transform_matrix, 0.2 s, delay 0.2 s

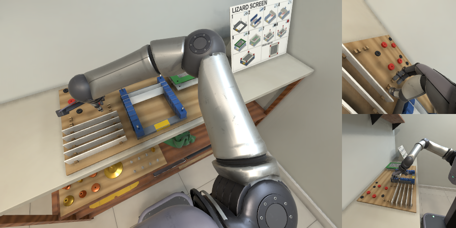R 541 57 969, -1 0 -100, 100 1 -1, 18, tips 13 24 104, 20 54 105, 5 55 106, -8 33 55. Base. Head -27 56. Camera 115 -33 1415, 51 -25 -83, -45 -89 0
matrix: -0.009 1.000 -0.011 0.541 1.000 0.009 -0.003 0.057 -0.003 -0.011 -1.000 0.969; gripper: 0.018; thumb: 0.013 0.024 0.104; index: 0.020 0.054 0.105; middle: 0.005 0.055 0.106; ring: -0.008 0.033 0.055
base: 0.000 0.000 0.000
head: -0.464 0.970

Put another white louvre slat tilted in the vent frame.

matrix: -0.005 1.000 -0.006 0.534 1.000 0.005 -0.003 0.115 -0.003 -0.006 -1.000 0.949
